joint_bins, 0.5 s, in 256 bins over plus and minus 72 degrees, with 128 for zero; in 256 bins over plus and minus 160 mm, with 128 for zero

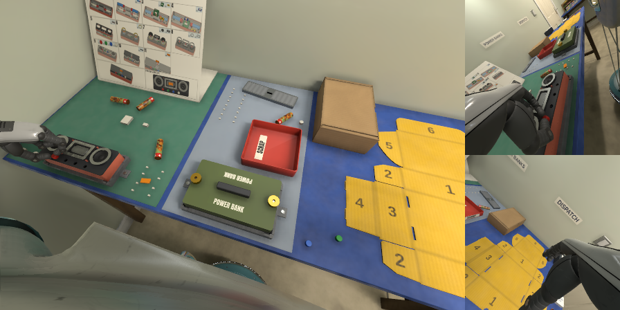R joints -8 74 76 126 94 -111 22, 314 -453 313, 0 0 -100, 100 0 0, 96, tips 15 -12 123, 21 106 124, 4 106 125. L joints 107 120 -110 98 128 -64 -81, 274 539 51, 6 -8 -99, -71 70 -10, 1, tips 18 -34 106, 18 -56 108, 7 -44 64. Torso joints 252. Base. Head 18 57. Camera 157 22 471, 52 17 -84, 31 -95 0

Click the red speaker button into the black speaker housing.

128 128 128 128 128 128 128 255 128 128 128 128 128 128 128 128 128 128 127 125 127 128 130 127 0 130 120 122 130 135 122 128 127 128 128 128 128 128 128 128
